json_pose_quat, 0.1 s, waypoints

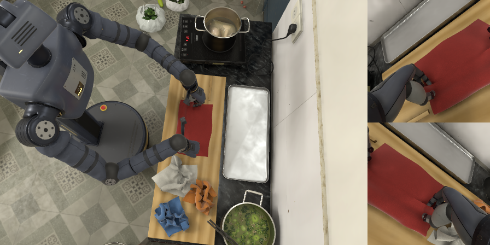R 562 -115 779, -34 8 -94, 94 7 -34, 7, tips 15 31 124, 15 62 125, 7 44 74, -10 41 65, -22 39 59. L 560 106 779, -34 -11 -94, -94 0 34, 7, tips 15 -31 124, 15 -62 125, 7 -44 74, -10 -40 66, -22 -39 60. Base. Camera 577 -389 2007, -4 30 -95, 99 14 1
{"right": {"position": [0.562, -0.115, 0.779], "rotation": [0.155, -0.677, -0.714, 0.088], "gripper": 0.007, "thumb": [0.015, 0.031, 0.124], "index": [0.015, 0.062, 0.125], "middle": [0.007, 0.044, 0.074], "ring": [-0.010, 0.041, 0.065], "little": [-0.022, 0.039, 0.059]}, "left": {"position": [0.560, 0.106, 0.779], "rotation": [0.159, 0.701, -0.690, -0.085], "gripper": 0.007, "thumb": [0.015, -0.031, 0.124], "index": [0.015, -0.062, 0.125], "middle": [0.007, -0.044, 0.074], "ring": [-0.010, -0.040, 0.066], "little": [-0.022, -0.039, 0.060]}, "base": [0.000, 0.000, 0.000]}

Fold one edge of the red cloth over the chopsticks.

{"right": {"position": [0.562, -0.116, 0.778], "rotation": [0.156, -0.677, -0.714, 0.089], "gripper": 0.009, "thumb": [0.015, 0.030, 0.124], "index": [0.015, 0.065, 0.126], "ring": [-0.010, 0.041, 0.066], "little": [-0.021, 0.039, 0.060]}, "left": {"gripper": 0.008, "index": [0.015, -0.065, 0.125], "middle": [0.006, -0.044, 0.074], "ring": [-0.010, -0.040, 0.065], "little": [-0.021, -0.039, 0.059]}}
